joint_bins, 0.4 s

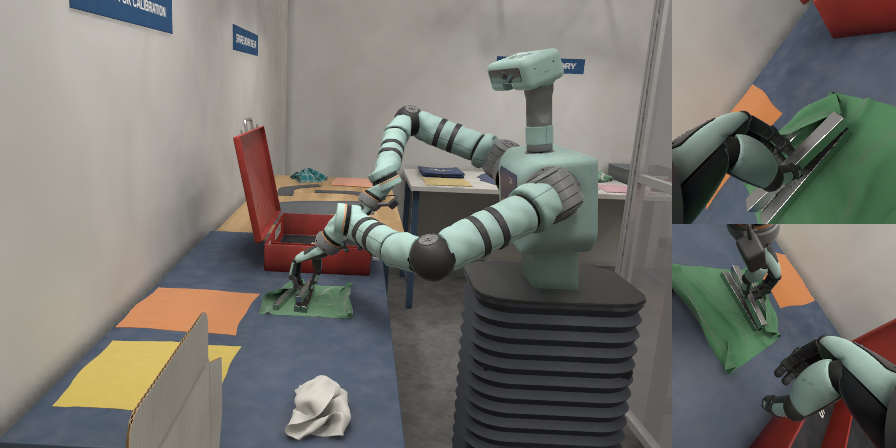R joints 112 48 -107 114 -134 60 -108, 486 -56 99, -8 -2 -100, 96 27 -8, 24, tips 13 21 104, 18 58 105, 3 58 105. L joints 63 39 -54 91 63 -85 77, 594 106 38, 0 0 -100, -99 14 0, 9, tips 13 -29 104, 19 -50 105, 2 -50 105. Torso joints 250. Base. Camera 457 1514 528, 5 -97 -23, -100 -6 4

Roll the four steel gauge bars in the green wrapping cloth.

128 128 128 128 128 128 128 77 128 128 128 128 128 128 128 128 128 127 132 124 143 128 110 160 0 128 128 128 128 128 128 128 128 128 128 128 128 128
